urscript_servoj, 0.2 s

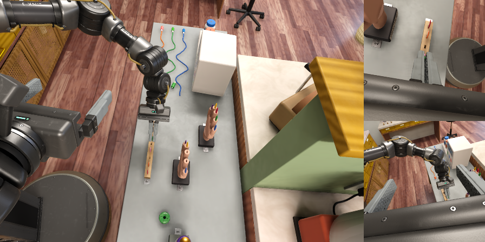R joints 106 44 -60 142 -52 -5 -46, 397 -39 545, 34 86 -37, 93 -36 4, 110. L joints 74 26 -96 73 -50 26 -144, 552 79 93, -17 -66 -73, -97 26 0, 3. Torso joints 780. Camera 493 -297 863, 20 48 -85, 97 -21 11
servoj([1.8522, 0.7644, -1.0406, 2.4851, -0.9085, -0.0868, -0.8036]) # right
rq_move(0) # right
servoj([1.2934, 0.4520, -1.6735, 1.2823, -0.8649, 0.4609, -2.5186]) # left
rq_move(249) # left
set_torso([0.780])

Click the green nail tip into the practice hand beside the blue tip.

servoj([1.8504, 0.7675, -1.0400, 2.4847, -0.9073, -0.0850, -0.8062]) # right
servoj([1.3665, 0.3780, -1.6313, 1.2941, -0.9108, 0.4527, -2.4157]) # left
rq_move(244) # left
